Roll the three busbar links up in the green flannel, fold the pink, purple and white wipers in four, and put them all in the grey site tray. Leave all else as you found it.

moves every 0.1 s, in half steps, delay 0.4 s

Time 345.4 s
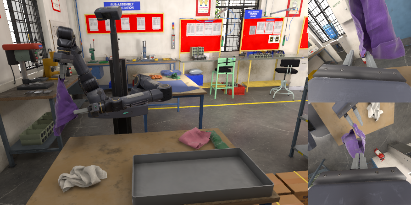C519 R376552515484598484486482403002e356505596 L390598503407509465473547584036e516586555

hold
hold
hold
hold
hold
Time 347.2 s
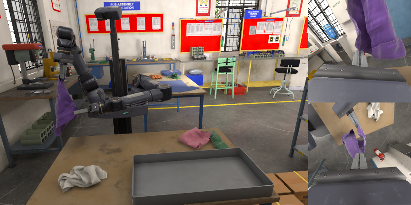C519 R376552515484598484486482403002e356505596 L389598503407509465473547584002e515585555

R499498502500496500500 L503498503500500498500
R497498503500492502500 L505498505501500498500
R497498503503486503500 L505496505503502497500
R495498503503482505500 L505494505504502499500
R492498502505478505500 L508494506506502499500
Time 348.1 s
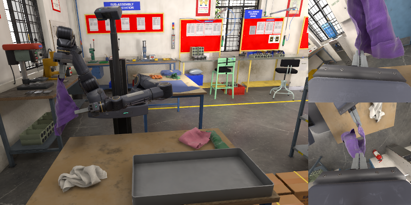C519 R375552515484597485496484401002e355505596 L390598504406511466474545585002e516582556

R490498500506464507500 L511490510509502494500
R486498503508462508500 L511490512509502494500e496444509
R486498501508462508500 L511490512509504494500
R486498501508462508500 L513490509509504496500
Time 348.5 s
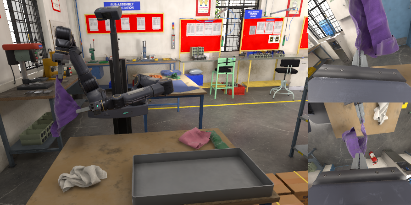C519 R374552514483597485513487402002e355506595 L392597505406514468476542588002e517576557

R486498501508460508500 L513490509509502496500
R486500501508462508500 L511492510509502494500
R488500501508462506500 L511490512509502494500
R488498501508462506500 L513490509509502494500
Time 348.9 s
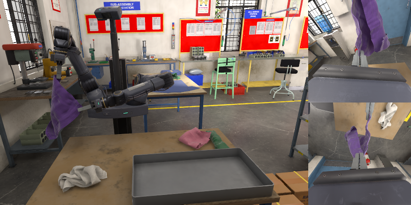C519 R371552514482597486537494407002e354506595 L394595506407519470479537590002e517565559

R488498503508464506500 L511490510509502496500
R488498503508466506500 L511488510509502494500
R488498501508468506500 L509488510507502494500
R488498501508468506500 L509488510507500494500
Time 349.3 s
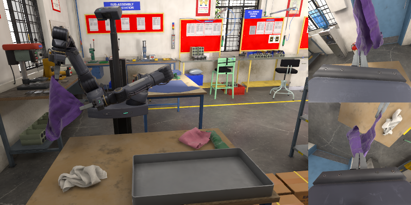C519 R368552514480597487564503423002e353506595 L397594508407525473482532593002e516556561

R488500503510468506500 L507490511507500494500
R488502503510466506500 L507490511507502494500
R486502503510464506500 L507488513506502492500
R486504503510464506500 L507486513506502492500
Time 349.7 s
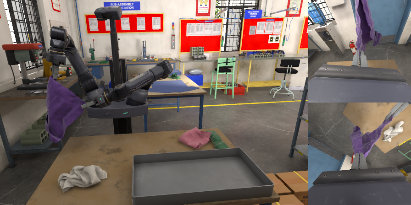C519 R365552514479597487580509441002e353507595 L399592509408531476484527595002e515548564

R485504506510464506500 L508484515508500490500
R487504505510462506500 L508482515508500492500
R485504506512460507500 L510482514508502490500
R485504506512462507500 L510484514508502490500
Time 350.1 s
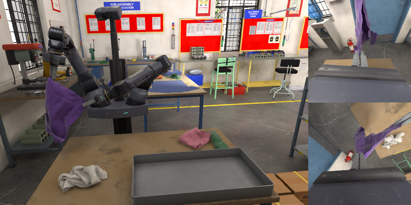C519 R363553514478597488591516463002e352507595 L401590511409536478486523596002e513541568

R487506505510464508500 L507482513508502490500
R487506505510462506500 L506482515508500492500
R487506507510464506500 L506482515506502492500
R487504507510468506500 L507484513506502492500
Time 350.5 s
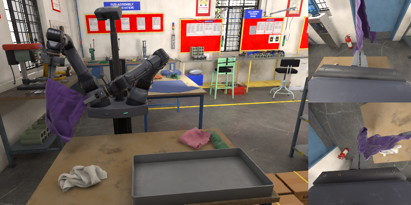C519 R359554514477597490597522490002e351507595 L402587514412543481488519597002e509532572

R487504507510468506500 L507484511506500492500
R487504505510470506500 L505486513506500492500
R489504505508474506500 L505486511504500493500
R493504506507478504500 L505488511504502493500
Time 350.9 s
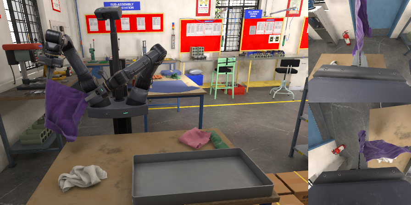C519 R357555515475596491595527517002e350507595 L403583516414549484489514598002e506526577

R495504505507480502500 L506490509
R495502503505484503500 L504492507503500497500
R497500503502488501500 L503494505501500498500
R499500504 L501496504501502498500
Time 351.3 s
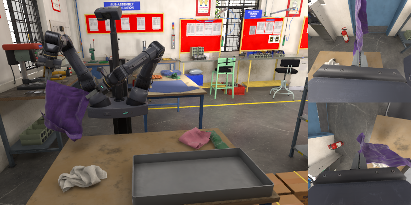C519 R354557515472596492588529538002e350507596 L404580518417554486490511599002e503521580

R499500504500496500500
L501498504
L501498504
hold
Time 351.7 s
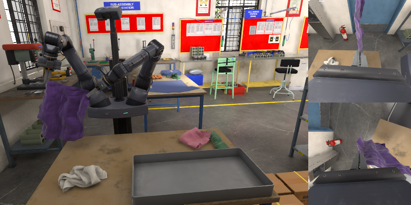C519 R353557516472596492582529549002e349507596 L405579519419557487491509599002e502520582

hold
hold
R502498501
hold
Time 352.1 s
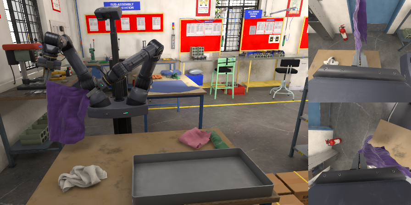C519 R352558516472596491581528551002e349507597 L405579519419558488492509599002e501519582

hold
R503498503
hold
hold
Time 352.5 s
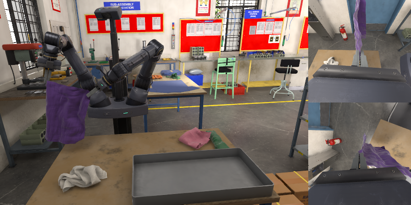C519 R352558516472596491581528551002e349507597 L405579519419558488492509599002e501519582

hold
hold
hold
hold
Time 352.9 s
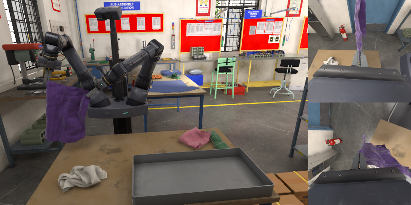C519 R353557516472596491581529551002e349507597 L405579519419558488492509599002e501519582

hold
R500498502
hold
R500498502502498501500
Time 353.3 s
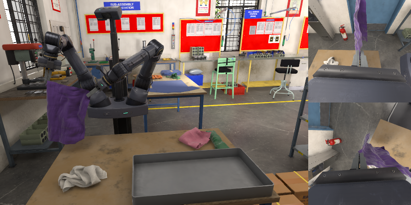C519 R353557516472596491581528551002e349507597 L405579519419558488492509599002e501519582

R499500504502494501500 L501496504
R499502504504490501500 L501494506501498498500
R498504507504486501500 L500494508501498496500
R496506507507480502500 L500492508501500496500
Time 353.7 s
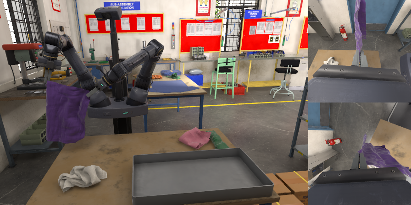C519 R353557516472596491581529551002e349507597 L405579519419558488492509599002e501519582

R496508507507476502500 L502492510503500495500
R495508505509474504500 L502490510502500493500
R494510508511470503500 L503490512504498493500
R492512508513468503500 L503488512504498493500
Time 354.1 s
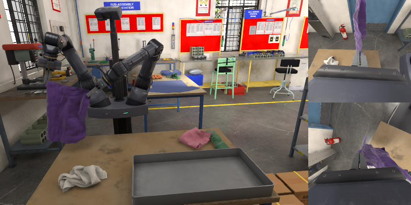C519 R352558516472596492578528556002e349507597 L405578520420559488491508599002e501518583

R492512508513466503500 L501488512504500493500
R492510508513464503500 L501488512502500491500
R492512508514462505500 L501488514504498491500
R492512510514462505500 L503486514504498491500
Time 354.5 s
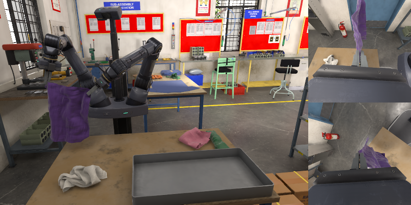C519 R351560517471595493565525571002e348507597 L405577521423562489491507599002e499516585

R494512510512464505500 L503488514504500493500
R492512510513464503500 L501488512504500491500
R492512508513466503500 L501488512504498491500
R492512508513466503500 L501486512504498493500
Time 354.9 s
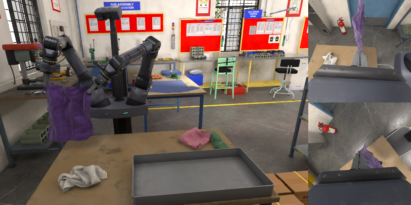C519 R349563518470595495544519588002e348507598 L406574523427567489490505599002e497514588

R494510508511468503500 L503488514502498493500
R496508507509472504500 L503490512502500493500
R496508507509474504500 L502492510502500493500
R496508507509478502500 L502492508503500495500
